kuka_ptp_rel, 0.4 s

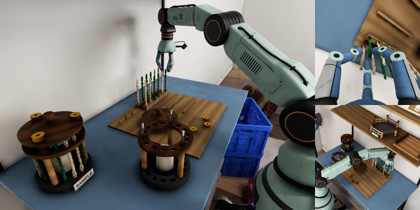R joints 31 45 38 6 87 -121, 557 -321 958, 1 0 -100, 0 100 0, 23, tips 0 -20 147, 17 9 146, -17 9 146. Torso joints 154. Base. Camera 103 558 1258, 44 -77 -47, -87 -50 0

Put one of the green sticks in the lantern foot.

GRIP(7.7)
SET_thumb({thumb_x 0.0, thumb_y 6.0, thumb_z -0.2})
SET_index({index_x -5.0, index_y -2.6, index_z 0.1})
SET_middle({middle_x 5.0, middle_y -2.6, middle_z 0.1})
